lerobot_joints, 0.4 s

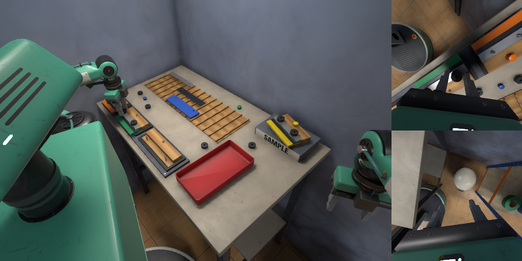R joints 108 34 -105 96 -76 85 15, 604 -151 120, 0 -1 -100, 70 -71 1, 61. L joints 90 133 -88 128 91 -91 146, 181 607 58, -1 0 -100, 49 87 0, 36. Torso joints 551. Base. Camera 216 -269 652, 23 69 -68, 92 -39 -9
{"right_j1.pos": 108.4, "right_j2.pos": 33.9, "right_j3.pos": -104.7, "right_j4.pos": 95.9, "right_j5.pos": -75.5, "right_j6.pos": 84.7, "right_j7.pos": 14.9, "right_grip.pos": 55, "left_j1.pos": 89.7, "left_j2.pos": 132.8, "left_j3.pos": -88.1, "left_j4.pos": 128.2, "left_j5.pos": 91.2, "left_j6.pos": -91.4, "left_j7.pos": 145.8, "left_grip.pos": 33, "t1.pos": 551.1, "forward.pos": 0.0, "left.pos": 0.0, "turn_left.pos": 0.0}

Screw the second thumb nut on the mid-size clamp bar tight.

{"right_j1.pos": 108.4, "right_j2.pos": 33.9, "right_j3.pos": -104.7, "right_j4.pos": 95.8, "right_j5.pos": -75.5, "right_j6.pos": 84.8, "right_j7.pos": 14.9, "right_grip.pos": 55, "left_j1.pos": 89.1, "left_j2.pos": 132.8, "left_j3.pos": -87.8, "left_j4.pos": 128.3, "left_j5.pos": 91.5, "left_j6.pos": -90.9, "left_j7.pos": 126.3, "left_grip.pos": 19, "t1.pos": 550.4, "forward.pos": 0.0, "left.pos": 0.0, "turn_left.pos": 0.0}
